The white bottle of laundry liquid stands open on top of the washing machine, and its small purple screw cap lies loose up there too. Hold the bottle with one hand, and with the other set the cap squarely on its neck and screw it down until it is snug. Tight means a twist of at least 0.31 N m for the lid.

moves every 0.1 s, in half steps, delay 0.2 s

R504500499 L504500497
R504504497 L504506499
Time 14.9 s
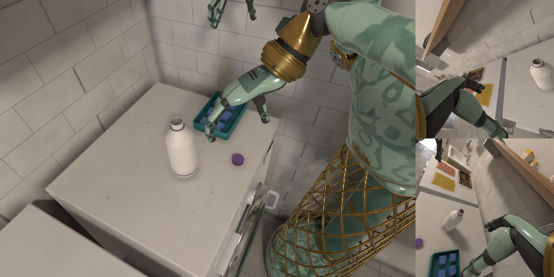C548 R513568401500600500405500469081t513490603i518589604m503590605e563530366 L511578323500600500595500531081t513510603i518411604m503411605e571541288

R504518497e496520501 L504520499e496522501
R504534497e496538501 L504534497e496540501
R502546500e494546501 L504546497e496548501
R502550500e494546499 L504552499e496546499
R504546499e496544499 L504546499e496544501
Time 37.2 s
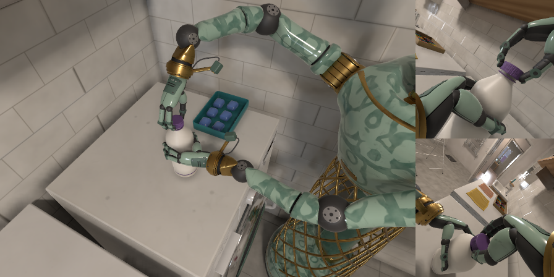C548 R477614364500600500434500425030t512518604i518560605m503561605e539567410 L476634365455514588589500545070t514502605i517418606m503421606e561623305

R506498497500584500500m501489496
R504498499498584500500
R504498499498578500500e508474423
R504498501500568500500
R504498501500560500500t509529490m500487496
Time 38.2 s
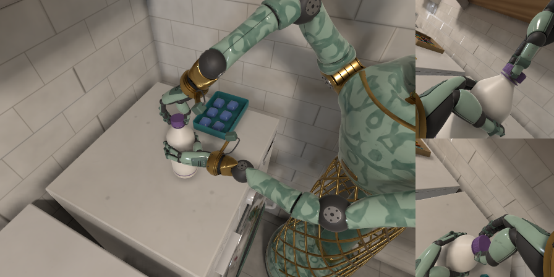C548 R477614363500600500410500543028t506519604i519557605m504562606e546553378 L476634365456514589590500544070t511503605i518419606m503422607e561623305

R506500501500530500500t512527490m499484494
R504500501500524500500t503520492m499484494 Lt505475502i499511501
R506500501500514500500t495512495i500487495m500487497
Rt494505499 Lt508475502i498510501
Rt494504500i501491497m500491498 Lt509475502
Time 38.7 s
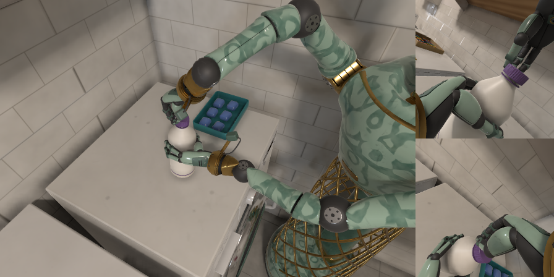C548 R476614363499600500425500566000t522542597i516547603m503555604e544556373 L477634365456514589589501545070t508504604i519421607m504422607e562624305

Rt494500501i501493498 Lt510474502
Rt494498502i500495499m500493498
R500500498t493491503i500502500m500499499 Lt512474502i497510501m498510499
R495496495t492476506i500515502m500510501
R495490495t493470505i500524501m500518500
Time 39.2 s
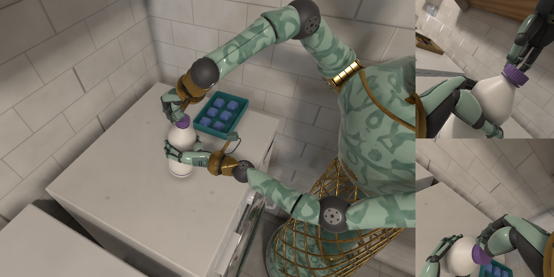C548 R476613363499600500426499567000t521541599i518547604m503554605e545556373 L477634365455513588589502545070t508504604i519421607m504422607e562624305

R499484496t493468503i500521501m500517500 Lt511474502
R504478497t493470500
R506478499500496500500m500504500
R506486501500484500500t499496500
R508494500500470500500t501504501 Lt502476501i500513502
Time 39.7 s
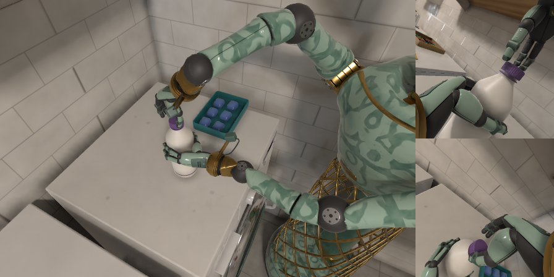C548 R474610362500600500426500567051t513508604i518571605m503571605e543557372 L476635365455514588589500545070t517503605i516419606m502422607e562624305

R508498500500464500500e498492533 Lt501476501
R508500500500464500500e496496535 Lt500476501i501514502
R508500500500464500500t500502500
R508500499500466500500 Lt499476501m502510499
R506500499500478502500
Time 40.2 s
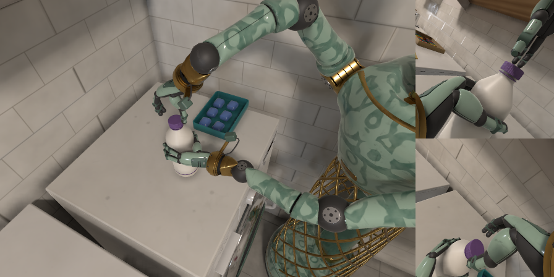C548 R475608363500600500410500543055t513505605i518572605m503572605e546553381 L476635365455514588589500545070t516502605i516418606m502422607e562624305

R506500499
hold
Lt501477501
hold
hold
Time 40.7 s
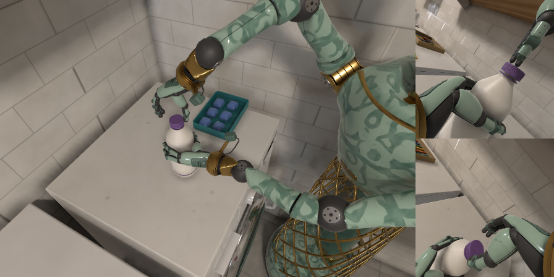C548 R475608363500600500405500531054t513506605i518572605m503572605e547552383 L476635365455514588589500545070t514502605i517418606m503421606e561624305

Lt500477501
hold
R504500501
hold
hold
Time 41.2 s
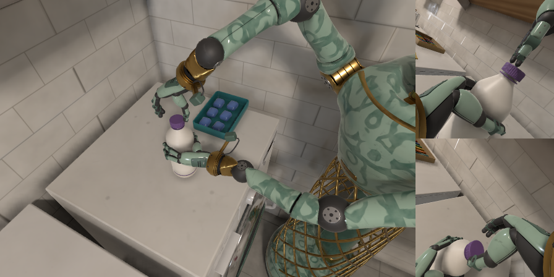C548 R475608363500600500405500531054t513506605i518572605m503572605e547552383 L476634365455514588589500545070t513502605i517418606m503421606e561623305

hold
R511508506t500507500i500492500m500492500
R516518511t500511500i500488500m500488500
R514524508t500511500i500488500m500488500
R507526503t500510500i500488500m500488500
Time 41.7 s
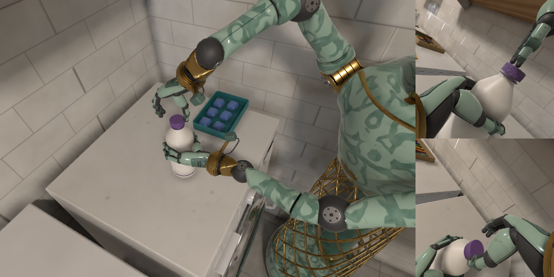C548 R476609364500600500405500531046t513509605i518568606m503568606e548551384 L476634365455514588589500545070t512502605i517418606m503421606e561623305

R504518499t500498500i500499500m500494500
Rt500501499i500498499m500500499
Rt501513497i500492497m500499498
Rt502525494i499484496m500495498
Rt503531490i499480494m501491497
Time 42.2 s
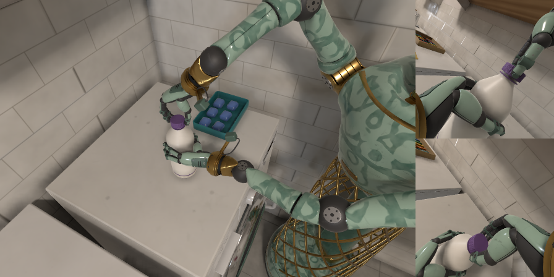C548 R477614365499600500405499531033t513513605i518560606m503558606e547552383 L476634365455514588589500545070t512502605i517418606m503421606e561623305

R506500499500502500500t502529491
R504500499500514500500t502530490i500479493m501491497
R504500497500526500500
R504500497500530500500
R506500499500532500500
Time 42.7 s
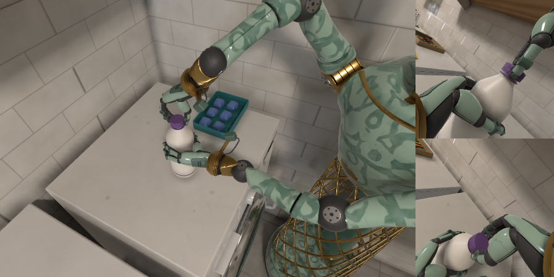C548 R477614365500600500406500535029t512517604i518559605m504557605e547552382 L476634365455514588589500545070t512502605i517418606m503421606e561623305

R506500499500530500500t507530490m500490497
R504500499500528500500
R504500501500524500500t511529490
R504500501500520500500t513530490i497481494m499489496
R506500499500518500500
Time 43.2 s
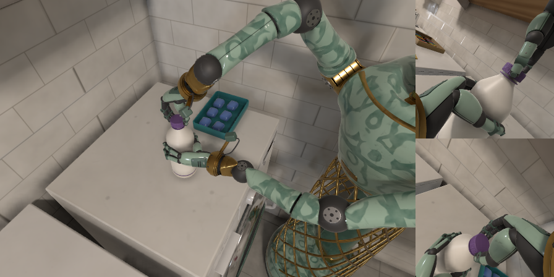C548 R477614365500600500421500562028t506517604i520558605m504558605e545555374 L476634365456514589589500545070t512502605i517419606m503421606e561623305

R506500499500514500500t515529490m500489496
R506500499500508500500t517529490
hold
Rt518530490i497480493
hold
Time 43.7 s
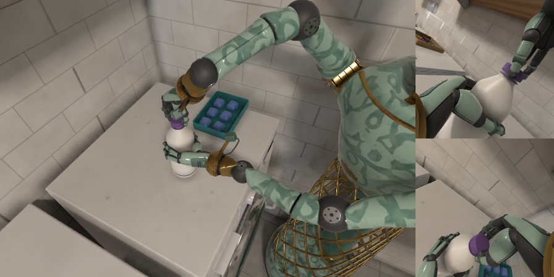C548 R477614365500600500428500570027t505518604i520558605m503558605e545556372 L476634365456514589590500544070t512502605i517419606m503421606e561623305

Rt519530489
hold
R504500499500506500500t520530489
R504500501500520500500
R504500501500530500500i496479492
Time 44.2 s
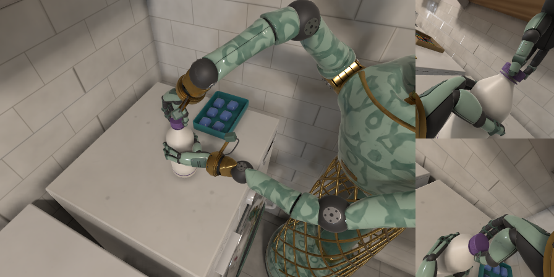C548 R477614365500600500428500570027t506518604i521558605m503558605e545556372 L476634365456514589590500544070t512502605i517419606m503421606e561623305

R506500499500522500500
hold
R506500499500506500500
hold
hold
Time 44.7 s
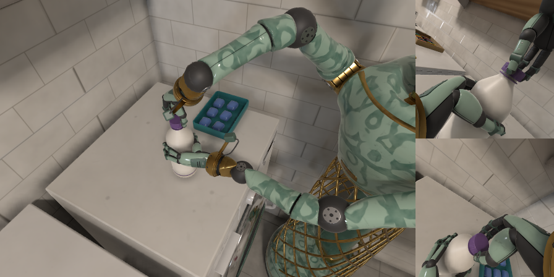C548 R477614365500600500438500579027t507517604i521558605m503557605e543558370 L476635365457514589590499544070t512502605i517419606m503421607e561623305

R506500501500500500500t512524494i496482494m500493498
R506500499500496500500t506508499i498494499m500498499 Lt501482502i501511502m500508500
R506500499500494500500t500499500i500501500m500501500e491506508 L507494497t500494501i500504501m500503500
R504500499500494500500t501498500i501502500m500502500e491506508 Lt500501500i500499500m500499500
R504500501t502497500i501503500m500503500e491508504 Lt500501500i500499500m500498500
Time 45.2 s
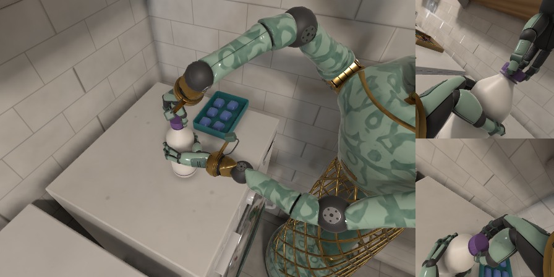C548 R477614365500600500437500577028t506517604i520558605m503557605e544558370 L476635365457514589590499544070t512503605i517418606m503421607e561623305

R506496501t502497500i501504500m500504500e492510500 Lt500501500i500498500m500497500
R506488499t504490500i499511500m500511500 L507496497t501501500i500498500m500496500
R506478499t504489500i498513500m500514500 Lt501510495i500490494m501485495
R506464499t504492500 Lt502516491i501484489m501484493
R508454500500498500500t503497500i498505499 L507496495t500515490i501483488
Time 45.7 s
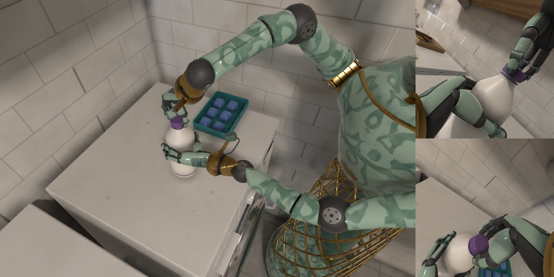C548 R477613365500600500435500576040t507511604i521565606m503564605e544557371 L476634365455514588589500545081t511509604i517412604m503417607e561623305

R515452503500494500500 L513492481t498507495i501493495m500492495
R522454506500490502500i499500500 L520488466t500500499i500500501
R530460507500488502500 L531486447i500503503
R536464507500486500500 L538482434
R543470510500486500500 L540482431e517502419
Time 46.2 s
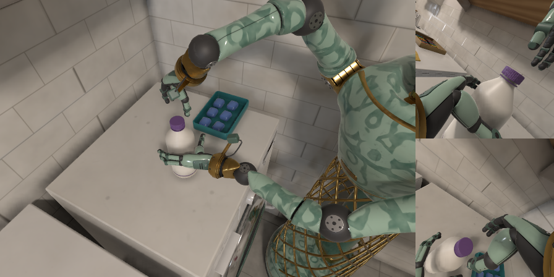C548 R479601366500600500431500573058t512504604i518575605m503574605e547553373 L478633361455514588589500545081t512523596i518397595m503399599e561624299

R543476512502488500500 L538482434e521500429
R537482511502490500500 L531486447
R526488509500494500500 L521490461
R513494506500498498500 L512494479
hold
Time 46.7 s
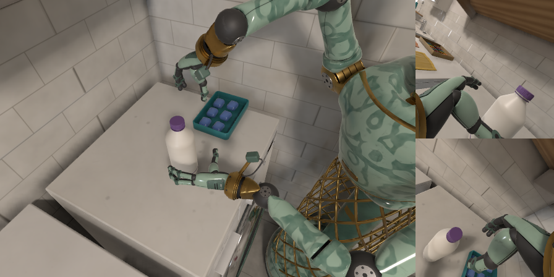C548 R489593368499600500423499563058t512504604i518574605m503575605e559544381 L488629343455514588589500545081t512522596i518399597m503398598e567623275

hold
hold
hold
hold
L504500499
